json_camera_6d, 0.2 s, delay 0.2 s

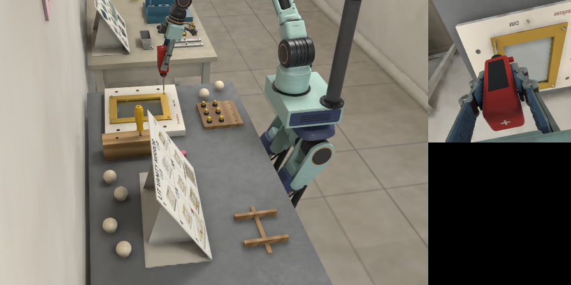R -209 -330 1987, -31 80 51, 25 58 -77, 41. Base. Camera 1109, 3 -80 -59
{"arm": {"position": [-0.209, -0.330, 1.987], "rotation": [0.916, 0.112, 0.384, 0.252, 0.585, -0.771], "gripper": 0.041}, "base": [0.000, 0.000, 0.000]}

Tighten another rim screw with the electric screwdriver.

{"arm": {"position": [-0.209, -0.330, 1.987], "rotation": [0.916, 0.116, 0.384, 0.250, 0.585, -0.772], "gripper": 0.032}, "base": [0.000, 0.000, 0.000]}
